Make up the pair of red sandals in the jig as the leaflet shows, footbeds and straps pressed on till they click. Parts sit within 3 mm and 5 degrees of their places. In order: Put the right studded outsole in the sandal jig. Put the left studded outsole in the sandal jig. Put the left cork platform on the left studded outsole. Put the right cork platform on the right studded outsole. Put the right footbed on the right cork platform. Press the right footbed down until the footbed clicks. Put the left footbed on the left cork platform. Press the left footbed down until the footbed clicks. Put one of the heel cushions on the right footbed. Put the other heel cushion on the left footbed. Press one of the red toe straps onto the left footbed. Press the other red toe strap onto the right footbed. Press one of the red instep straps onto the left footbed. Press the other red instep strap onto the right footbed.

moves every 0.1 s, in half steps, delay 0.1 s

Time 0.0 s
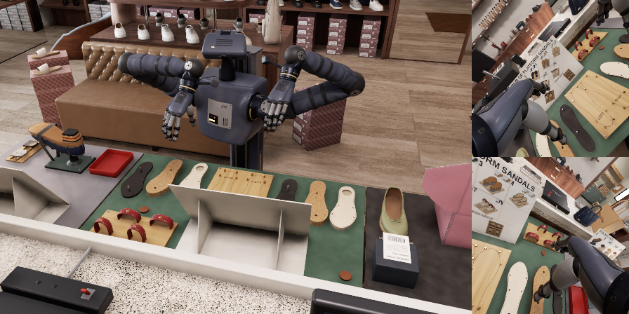C533 R449680571500600500448500415096t515488623i521606624m504606625r487607622l472604602e394641636 L530667568500600500552500585096t515512623i521394624m504394625r487393622l472396602e608657617

hold
R500496500 L500496500
R500488500e500488500 L500488500e500488500
R500476500e500476500 L500476500e500476500
R500466502e500464500 L500466502e500466500
R500456502e500458500 L500456502e500458500
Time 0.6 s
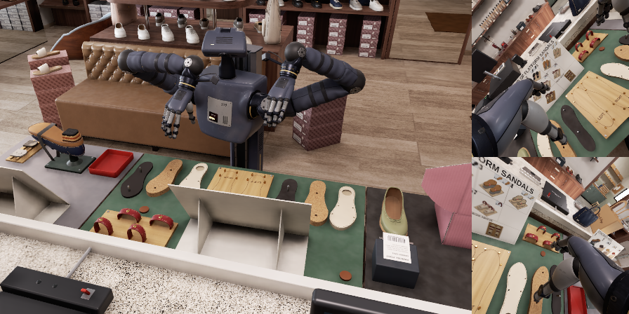C533 R449675571500600500448500415096t515488623i521606624m504606625r487607622l472604602e394636636 L530662568500600500552500585096t515512623i521394624m504394625r487393622l472396602e608652617

R500446500e502454502 L500448500e498450500
R500450500e502456502 L500450500e498452500
R500456500e500458500 L498456500e498456500
R500458500e500458500 L498458500e500458500
R500458500e500458500 L500458500e500458500
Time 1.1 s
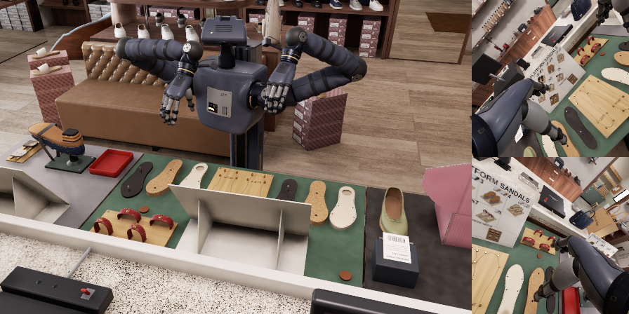C533 R450662571500600500448500415096t515488623i521606624m504606625r487607622l472604602e394624636 L530649568500600500552500585096t515512623i521394624m504394625r487393622l472396602e607640617

R498458500e500458500 L500458500e500458500
R498460500e498460500 L500460502e500460500
R500460500e500460500 L500460502e500460500
R500460500e500460500 L500458500e500460500
R500462500e500460500 L500462500e500460500
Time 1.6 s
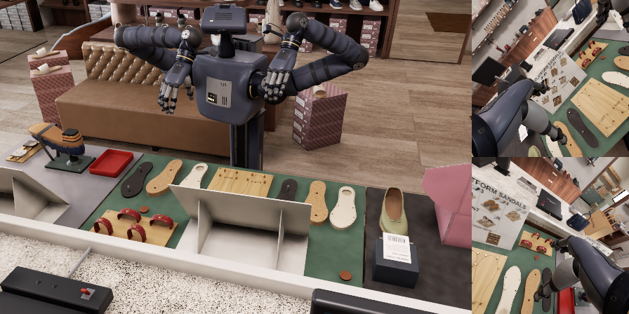C533 R449651571500600500448500415096t515488623i521606624m504606625r487607622l472604602e394613636 L530638568500600500552500585096t515512623i521394624m504394625r487393622l472396602e607628618

R500460500e500460500 L500460500e500460500
R500460500e500460500 L500460500e500460500
R500460502e500460500 L500460500e500460500
R500460502e500460500 L500460500e500460500
R500460500e500460500 L500460500e500460500
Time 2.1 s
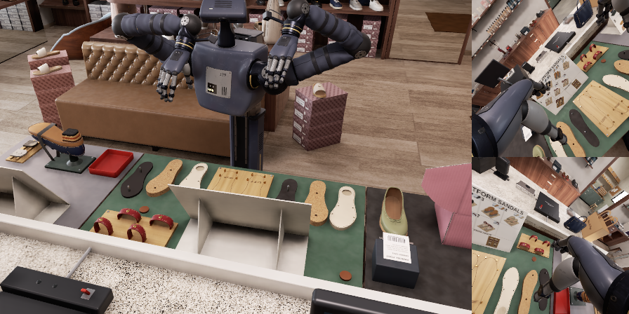C533 R449640571500600500448500415096t515488623i521606624m504606625r487607622l472604602e394602636 L530627568500600500552500585096t515512623i521394624m504394625r487393622l472396602e607618618

R500464500e498460500 L500464500e502462498
R500472500e498462498 L500472500e504468498
R498482500e498476498 L498482500e504478498
hold
hold
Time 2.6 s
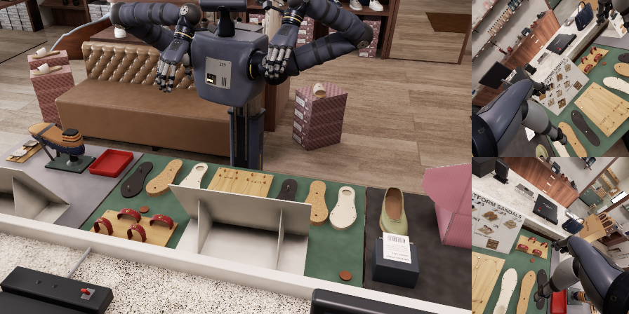C533 R449634571500600500448500415096t515488623i521606624m504606625r487607622l472604602e394595636 L530621568500600500552500585096t515512623i521394624m504394625r487393622l472396602e608611617

L500498500
hold
hold
B500500502
B503500514
B506500532
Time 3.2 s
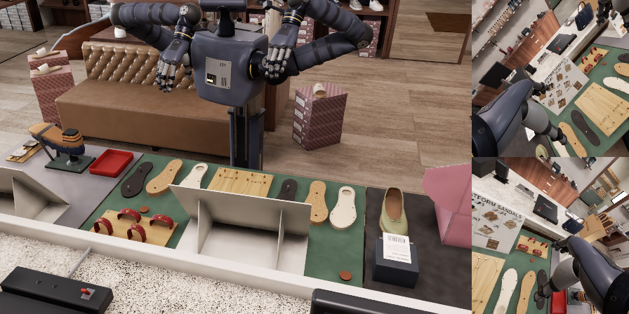C533 R450634570500600500449500414096t515488623i521606624m504606625r487607622l472604602e394595634 L531621568500600500551500586096t515512623i521394624m504394625r487393622l472396602e608611618

R504500498 L502500500 B509500548
B509500554
B509500550
L502500502 B507500537
B503500518
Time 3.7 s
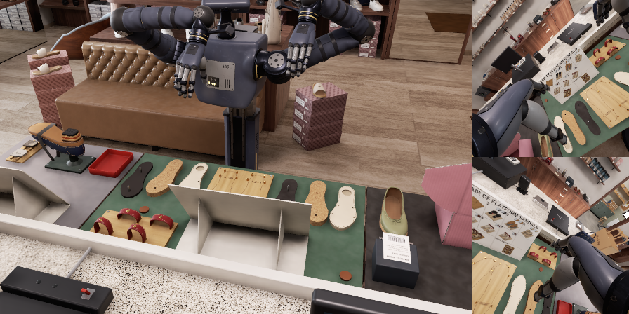C533 R468634560500600500465500406096t515488623i521606624m504606625r487607622l472604602e401595613 L547621572500600500535500594096t515512623i521394624m504394625r487393622l472396602e614611635

L494498502
R494498504
hold
hold
hold
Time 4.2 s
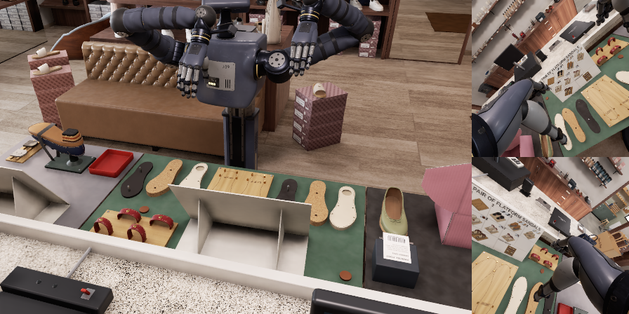C533 R467633560500600500465500406096t515488623i521606624m504606625r487607622l472604602e401595613 L547621572500600500535500594096t515512623i521394624m504394625r487393622l472396602e614611636

hold
hold
hold
Rm500499500
Ri498500500m500488501r500494501l500499500
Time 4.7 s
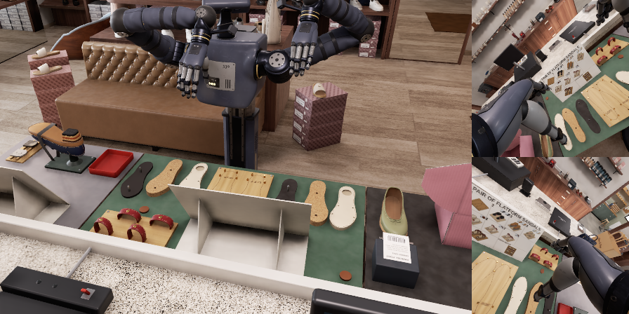C533 R467633560500600500465500406096t515488623i521606624m504606625r487607622l472604602e401595613 L547621572500600500535500594096t515512623i521394624m504394625r487393622l472396602e614611636

Ri496500500m500457488r500467498l502482507
Ri495500500m501443464r502439474l505451500
Rm502458455r502446453l507438474
Ri498500500m502482467r504472453l505458454
Rm501496486r502494474l503485462
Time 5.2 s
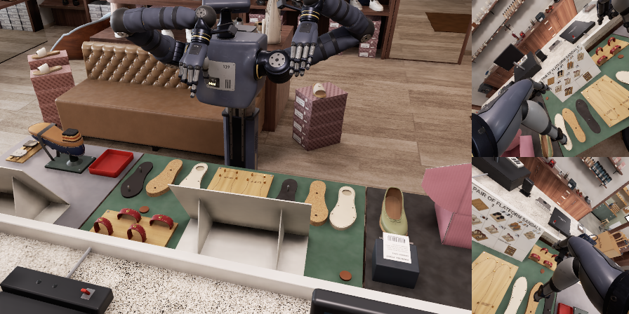C533 R467633560500600500465500406072t515488623i516604624m506545582r490541578l478538579e401595613 L547621572500600500535500594096t515512623i521394624m504394625r487393622l472396602e614611636

Rm500498493r500499492l500501483
Rr500500494l501501494
Rl501501496
R504504502502498496500r500500498l500500498
R510510505507496492500r500500499l500500499
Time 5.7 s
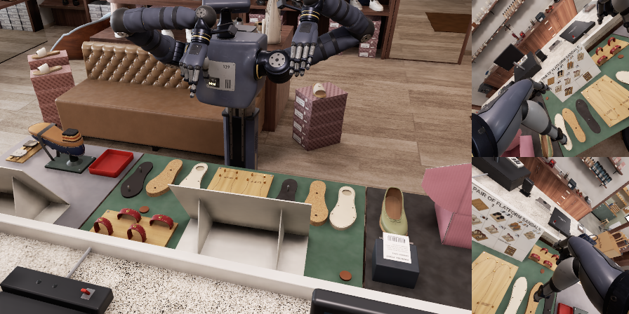C533 R468634560501600501466501406072t515488623i515606624m506543575r490540566l479539560e400595613 L547621572500600500535500594096t515512623i521394624m504394625r487393622l472396602e614611636

R517518509511494485500e490514495
R525524514516490479500e486518493
R535528519518488471500e481526491
R542528523523486464500e477534488
R550526530527484456500e473542488
